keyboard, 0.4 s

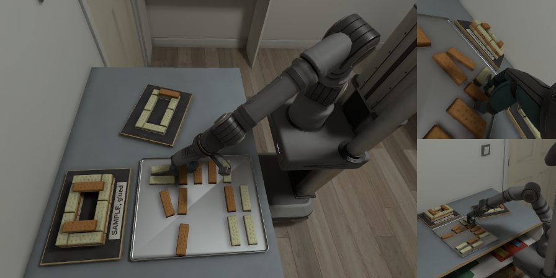R -37 605 284, -4 100 0, -100 -4 -8, 19, tips 13 18 105, 13 62 105, 5 36 62. Base. Camera 631, 5 83 55, 100 -6 0

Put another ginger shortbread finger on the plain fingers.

> f5 x9 thumb 0 6 0 index 0 -7 0
